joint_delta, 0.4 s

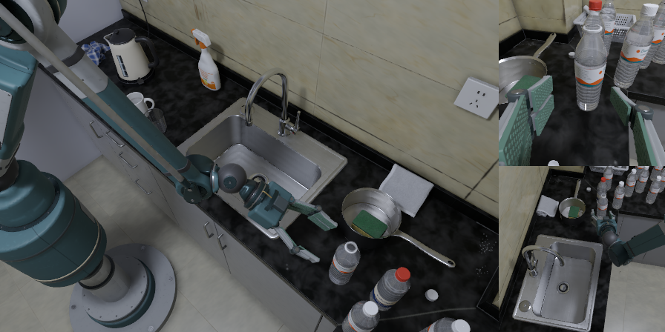R joints 49 40 159 -40 37 48, 540 -765 938, 23 -86 -46, -97 -25 -2, 99. Torso joints 186. Camera 151 -939 1850, 40 44 -80, 68 -73 -7

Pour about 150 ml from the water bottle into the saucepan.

R512518527482474499500
